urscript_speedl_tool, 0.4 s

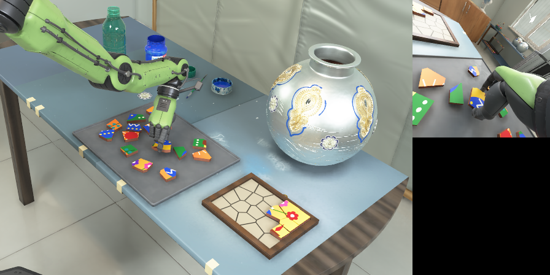R -59 892 1213, -6 100 -4, -21 -5 -98, 29, tips 15 16 124, 15 75 125, 6 44 66, -10 41 59. Base. Camera 932, 5 58 81, 100 -8 0

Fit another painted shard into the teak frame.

speedl(in_tool([0.190, 0.122, -0.056, -0.18, -0.22, -0.14]), a=5)
rq_move(218)
set_thumb([0.000, 0.000, 0.000])
set_index([0.000, 0.000, 0.000])
set_middle([0.000, 0.003, -0.005])
set_ring([0.000, 0.003, -0.002])
set_base([0.000, 0.000, 0.000])
